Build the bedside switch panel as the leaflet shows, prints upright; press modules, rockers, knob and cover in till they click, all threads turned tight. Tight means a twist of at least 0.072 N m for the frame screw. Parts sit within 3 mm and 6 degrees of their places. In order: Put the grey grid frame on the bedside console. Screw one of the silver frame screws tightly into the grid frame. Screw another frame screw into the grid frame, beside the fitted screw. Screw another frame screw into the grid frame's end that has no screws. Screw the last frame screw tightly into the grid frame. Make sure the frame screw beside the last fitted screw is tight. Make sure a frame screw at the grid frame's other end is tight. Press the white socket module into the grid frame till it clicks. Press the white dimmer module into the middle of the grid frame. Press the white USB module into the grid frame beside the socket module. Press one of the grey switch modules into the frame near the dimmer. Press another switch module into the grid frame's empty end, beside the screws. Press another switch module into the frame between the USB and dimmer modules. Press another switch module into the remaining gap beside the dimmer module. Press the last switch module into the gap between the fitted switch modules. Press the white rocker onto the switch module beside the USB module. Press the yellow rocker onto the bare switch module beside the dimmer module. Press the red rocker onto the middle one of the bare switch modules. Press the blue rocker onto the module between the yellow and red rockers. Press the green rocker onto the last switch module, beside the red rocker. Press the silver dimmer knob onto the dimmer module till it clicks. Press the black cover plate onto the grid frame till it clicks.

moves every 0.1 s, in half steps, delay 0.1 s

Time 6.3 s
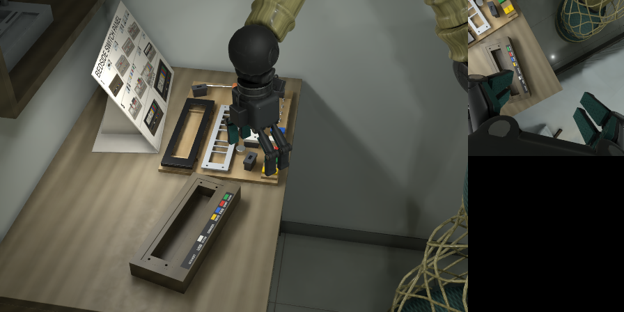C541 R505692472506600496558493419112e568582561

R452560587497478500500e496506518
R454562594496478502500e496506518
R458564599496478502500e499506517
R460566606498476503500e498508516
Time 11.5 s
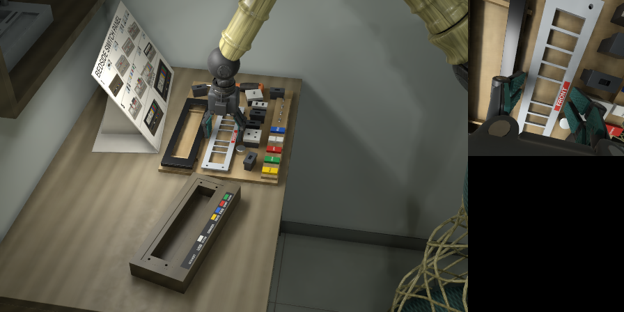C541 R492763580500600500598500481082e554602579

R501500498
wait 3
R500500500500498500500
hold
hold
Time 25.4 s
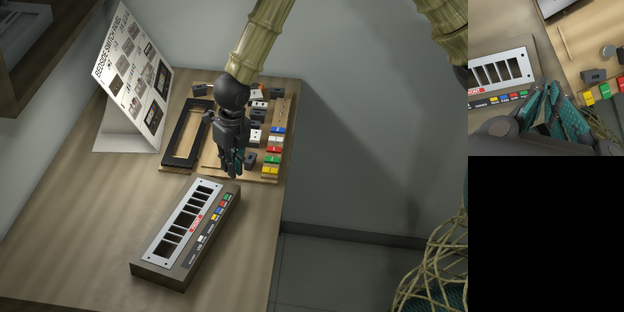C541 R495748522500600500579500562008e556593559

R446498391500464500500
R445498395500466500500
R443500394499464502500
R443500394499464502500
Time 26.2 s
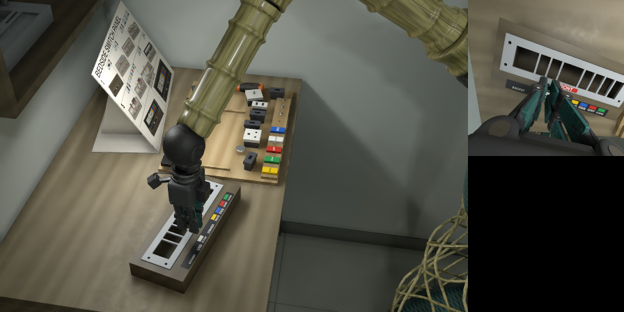C541 R470748475500600501535499594008e538612537

R465500432499478502500
R476498453499484502500
R485498473499490502500
R494504488
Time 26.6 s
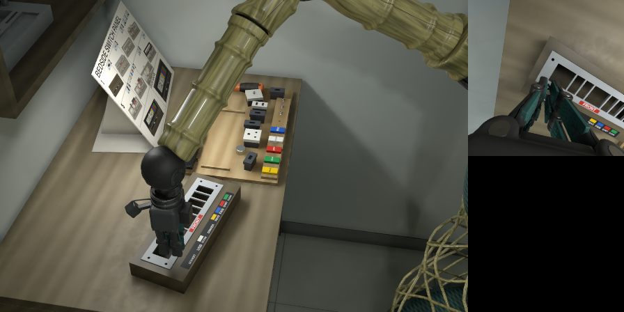C541 R462748460500600501518499598008e533621528

R498516496
R500522500
R500518500
R500508500
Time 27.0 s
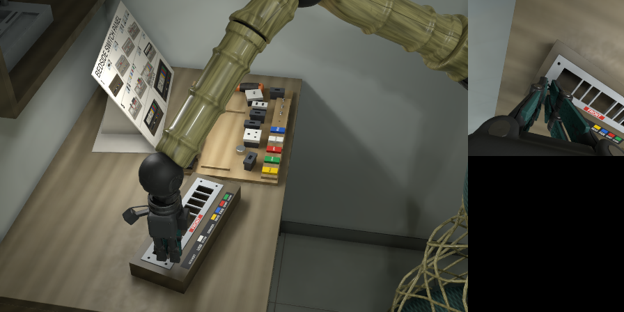C541 R461752458500600500516500599008e531624527

hold
hold
R498502499
R498506499500498500500
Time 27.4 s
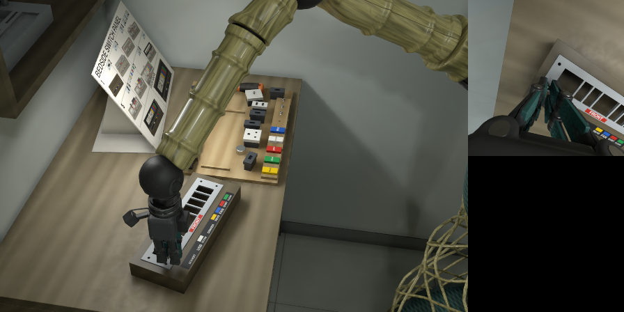C541 R461752458500600500516500599008e531624527

R498504499
R498502499
R500500500
hold
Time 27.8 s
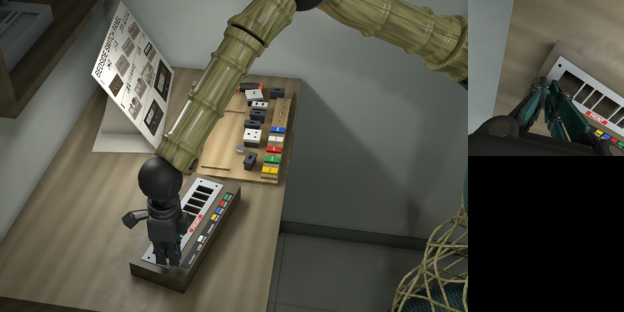C541 R460753458500600500515500599008e531625526

hold
R500502500
hold
R503504500
R503504500
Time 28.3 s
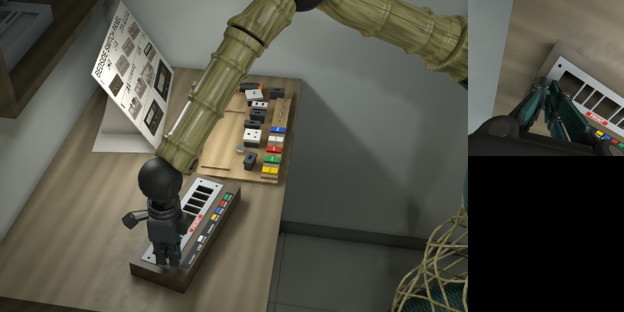C541 R460754458500600500515500599008e531625526

R500506500
R500506500
R500508500
R501508498
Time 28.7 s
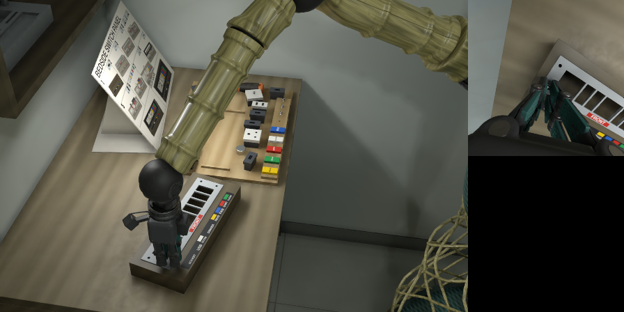C541 R460755458500600500515500599008e531626526

R501510498
hold
hold
R501502498
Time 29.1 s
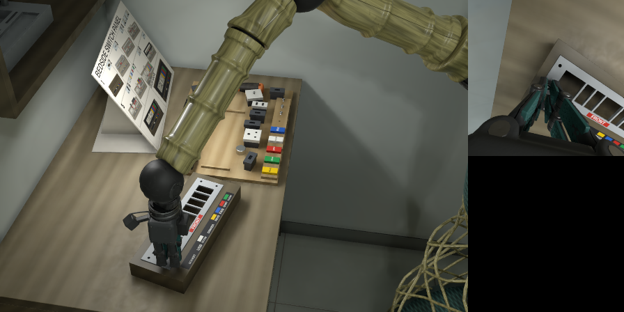C541 R460755459499600500515500599008e531626526

R501496498
R500492500
R500490500
hold
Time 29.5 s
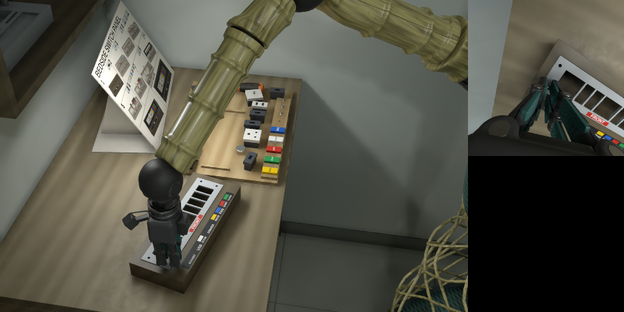C541 R460754458500600500515500599008e531625526

hold
hold
R500498500
hold
R500498500
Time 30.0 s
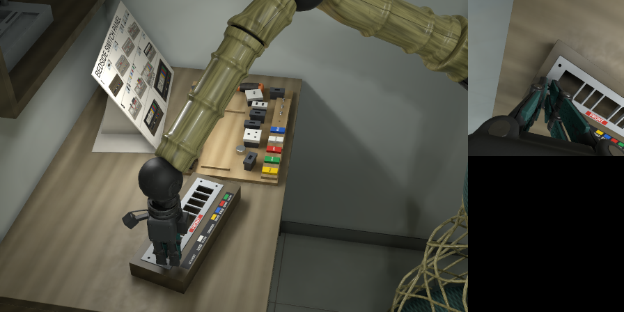C541 R460753458500600500515500599008e531625526

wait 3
R500502500
R500504500
R501504498
R501504498
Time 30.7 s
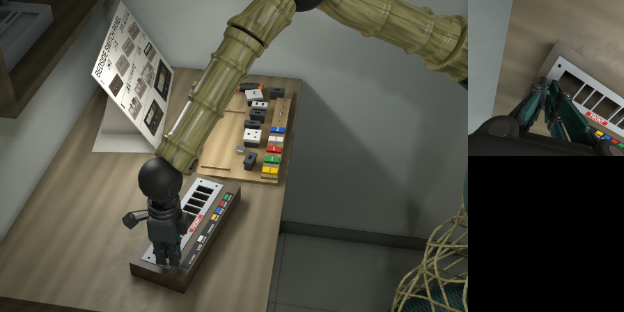C541 R460754459500600500515500599008e531625526

R503506500
R502508501
R500508500
hold
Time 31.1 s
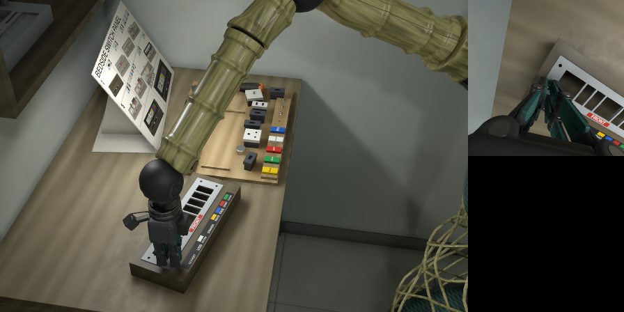C541 R460755458500600500515500599008e530626526

hold
R500500500
R500494500
R500490500
R500488500
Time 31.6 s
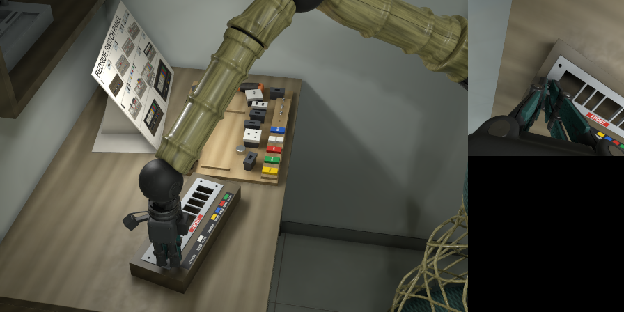C541 R460754458500600500515500599008e531625526

hold
hold
hold
hold
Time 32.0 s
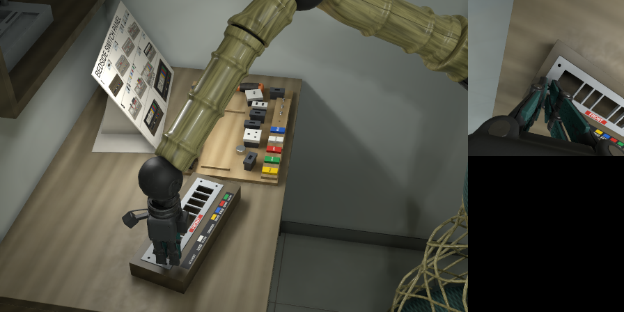C541 R460753459500600500515500599008e531625527

R503500500
R503504500
R501506498
R500504500
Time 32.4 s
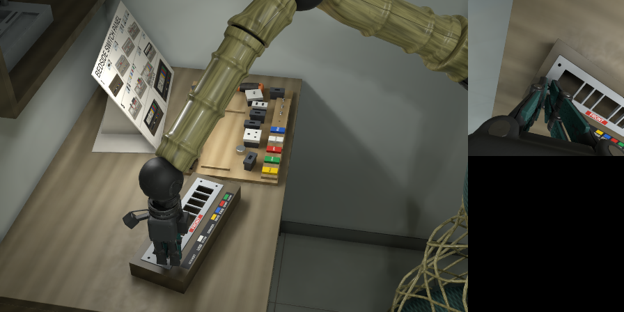C541 R461754459500600500515500599008e531625527

R500504500
R500506500
R501508498
R501508498
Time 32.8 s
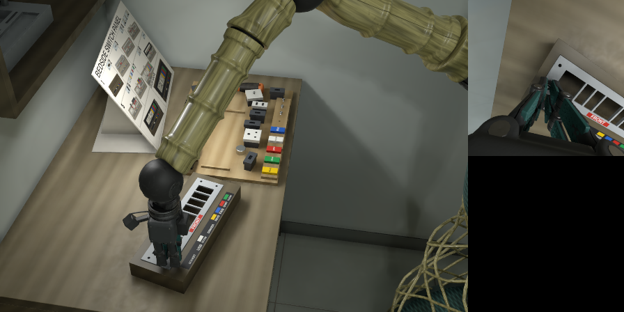C541 R460755459500600500515500599008e531626526

hold
R500508500501500498500
hold
hold
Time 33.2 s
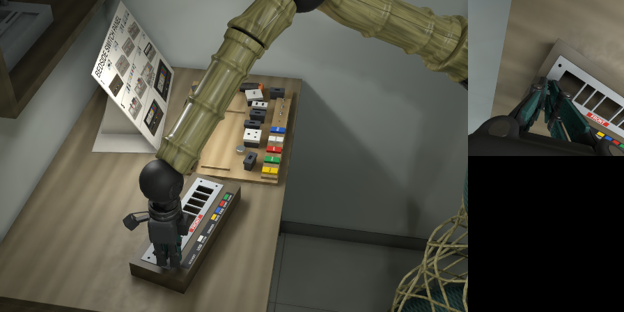C541 R460755459500600501515499599008e531626526

R501500498
R501494498
R500490500
R502490501
hold
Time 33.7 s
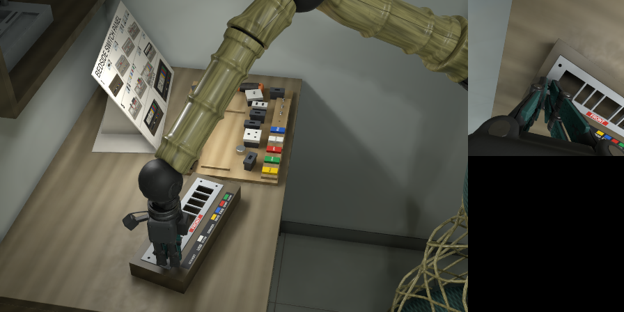C541 R460753458500600501515499599008e531625526

R500498500
hold
hold
hold
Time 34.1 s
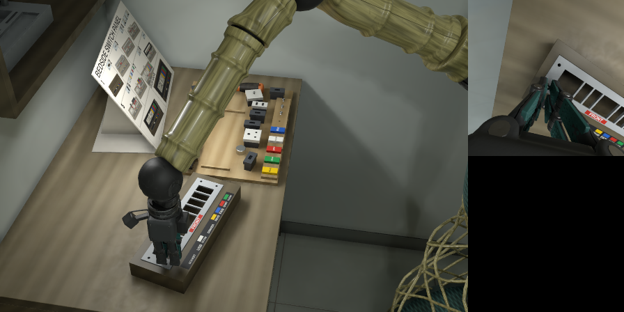C541 R460753459500600501515499599008e531625526

R500502497
R498504496
R498504499
R500504500
R502506501
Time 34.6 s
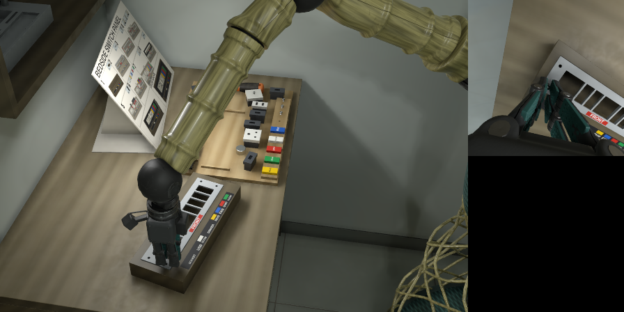C541 R460754458500600501515499599008e531625526

R500508500
R501508498
R501508498
hold
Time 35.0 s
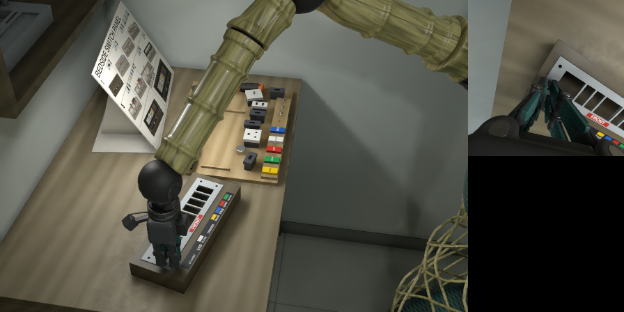C541 R460755458500600501515499599008e530626525

hold
R500500500
R500494500
R500490500
R501490498
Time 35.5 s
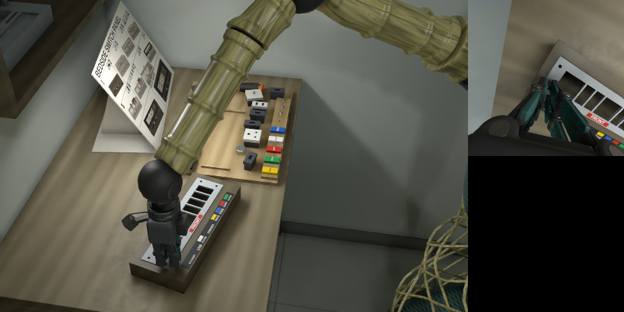C541 R460754458500600501515499599008e531626526

R501494498
hold
hold
hold
hold
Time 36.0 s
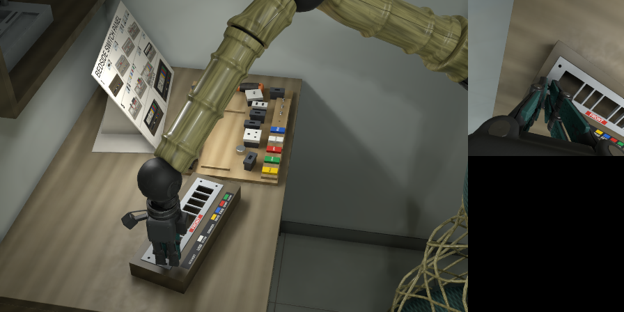C541 R460753458500600501515499599008e531625526

hold
R503500500
hold
R500500500
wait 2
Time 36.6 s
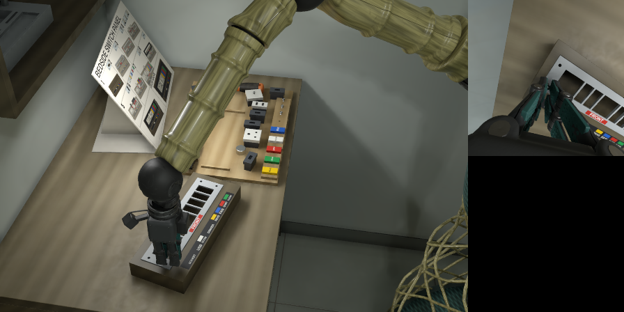C541 R460753458500600501515499599008e531625526

R503502500
R506502499
R503504500
R500504500
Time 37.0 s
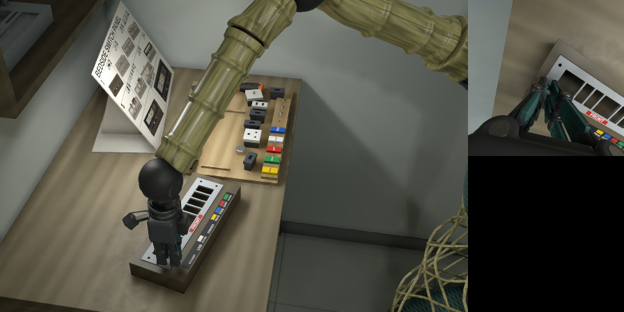C541 R461754458500600501515499599008e531625526

R500506500
R501506498
R501506498
R501508498
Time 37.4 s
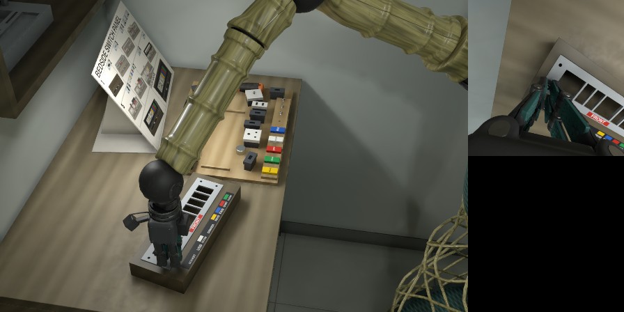C541 R461755458500600501515499599008e531625525

hold
hold
R500502500
R500496500
R500492500
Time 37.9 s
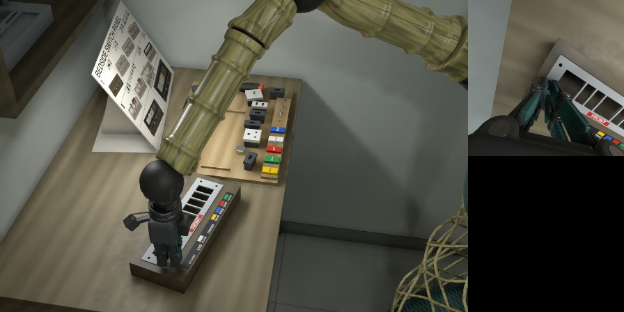C541 R461754458500600501515499599008e531625526

R501490498
hold
hold
hold
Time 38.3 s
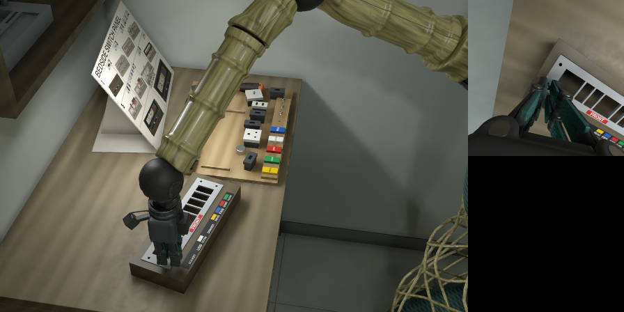C541 R461753458500600501515499599008e531625526

hold
R500500500499502502500
R499502502
R500504500500500500500
R500506500
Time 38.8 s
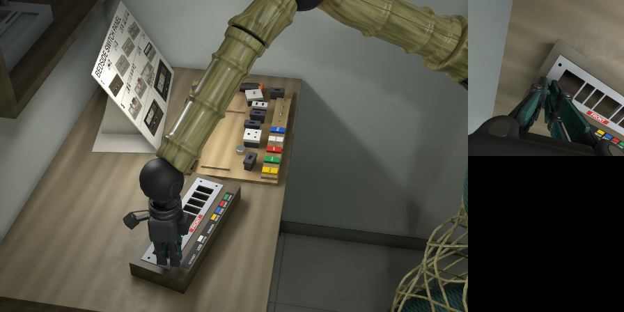C541 R460754458499600500516500599008e531625526

R501506498
R501506498
R501506498
hold
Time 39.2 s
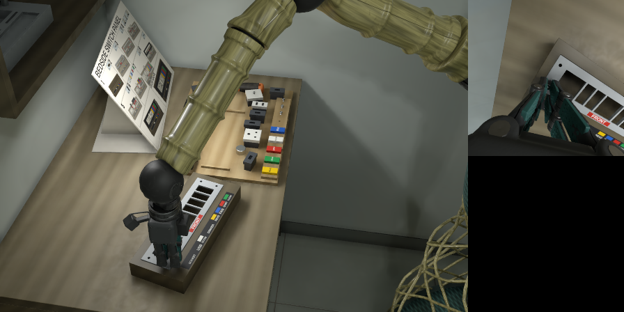C541 R461755458499600500516500599008e531625526

hold
R502500501
R502494501
R500490500
R501488498
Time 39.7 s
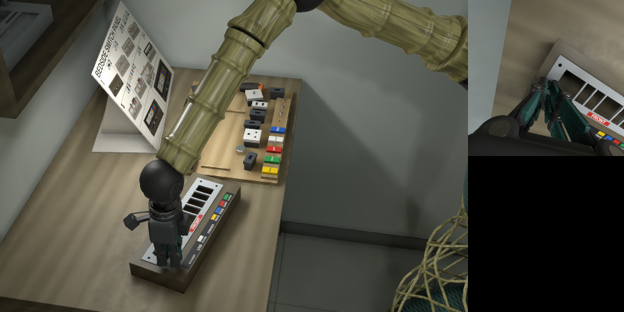C541 R461754458500600500516500599008e531625526

hold
R500498500
hold
hold
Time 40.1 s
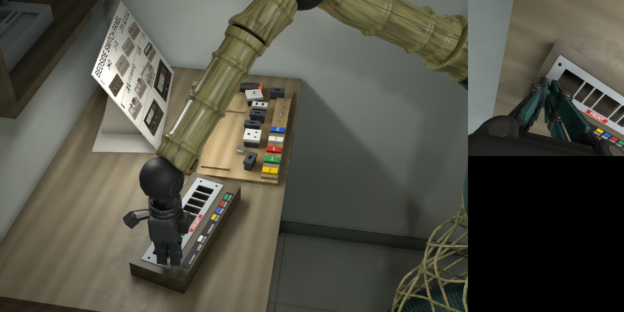C541 R461753458500600500516500599008e531624526

hold
R503502500
R504506498
hold
R501502498
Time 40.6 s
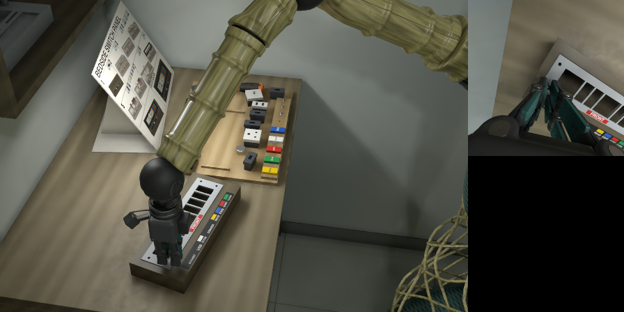C541 R461754458500600500516500599008e531625526

hold
hold
R500500500
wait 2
R501502498
hold
R501504498
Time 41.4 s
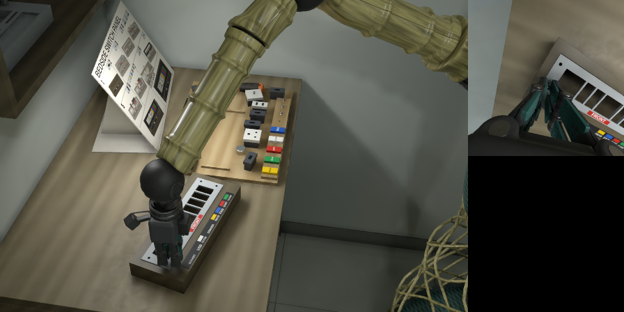C541 R461754458500600500516500599008e531625526

R502504501
R502506501
R500506500
R500506500
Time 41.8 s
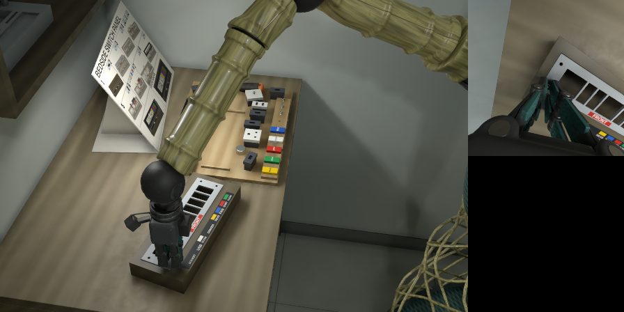C541 R461755458500600500516500599008e531625526

R500506500
hold
hold
R501500498
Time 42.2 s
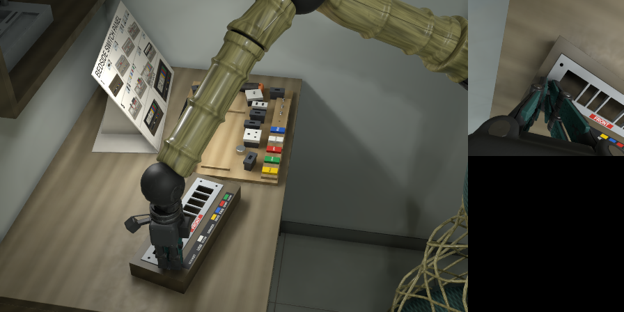C541 R461756458500600500516500599008e530626525

hold
hold
hold
R501500498500500500510
R501500498500500500508
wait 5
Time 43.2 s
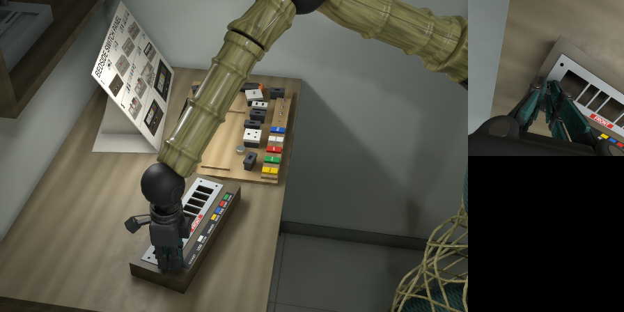C541 R461756458500600501516499599016e530626525

hold
R500500500
R500498500
R500496500
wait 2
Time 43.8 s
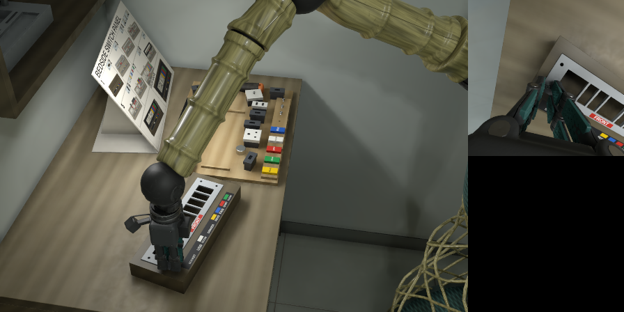C541 R461756458500600501516500599016e531626525

hold
R500500500500500500484
hold
hold
hold
